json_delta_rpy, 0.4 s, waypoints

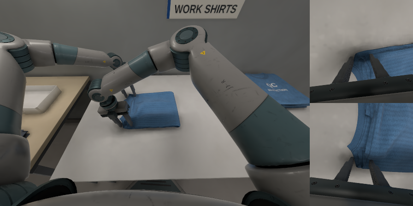R 419 186 18, 1 -17 -99, 8 -98 17, 51. L 651 207 18, 1 -17 -99, 8 -98 17, 54. Base. Head 3 49. Camera 133 6 538, 66 3 -75, 5 -100 0

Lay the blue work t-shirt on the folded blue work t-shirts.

{"right": {"position": {"x": 0.2, "y": -4.0, "z": -2.0}, "rotation": {"roll": -0.3, "pitch": 0.1, "yaw": 0.0}, "grip": 0.32}, "left": {"position": {"x": 0.2, "y": -4.0, "z": -2.0}, "rotation": {"roll": -1.4, "pitch": 0.0, "yaw": 0.0}, "grip": 0.32}, "base": {"forward": -0.2, "left": -0.1, "turn_left": 0.0}, "head": {"pan": -0.2, "tilt": 0.0}}
